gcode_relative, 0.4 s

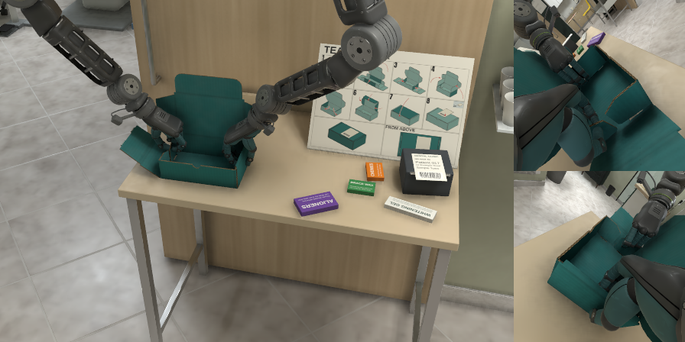R 83 -53 829, 9 -6 -99, -22 97 -8, 16, tips 15 31 123, 20 62 124, 4 63 124, -12 62 122. L 52 148 832, 18 2 -98, -18 98 -1, 0, tips 17 -41 106, 19 -56 107, 7 -45 63, -10 -43 55. Base. Camera -1166 -656 1807, 74 33 -59, 40 -92 -1

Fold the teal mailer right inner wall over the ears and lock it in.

T1 G91 G1 X0.1 Y-0.9 Z-0.1 A0.3 B-0.1 C-0.1 S0.0
T1 M100 (thumb) 0.8 3.5 -1.4
T1 M100 (index) 0.3 -2.4 -0.8
T1 M100 (middle) 0.9 -1.8 -1.1
T1 M100 (ring) 0.0 -1.1 0.0
